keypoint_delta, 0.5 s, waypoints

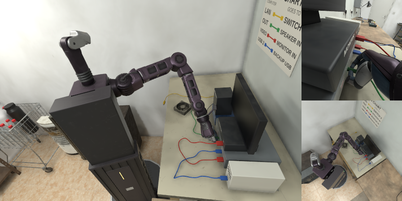R 222 723 509, 52 85 -13, -26 2 -96, 1, tips 13 29 90, 16 46 92, 6 38 52, -8 36 47, -18 35 43. Base. Camera 1632, -11 62 78, 98 18 0

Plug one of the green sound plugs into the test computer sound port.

R500500500505499521494500480t499487501i498518499m500499504r500498503l500499502 B500500500
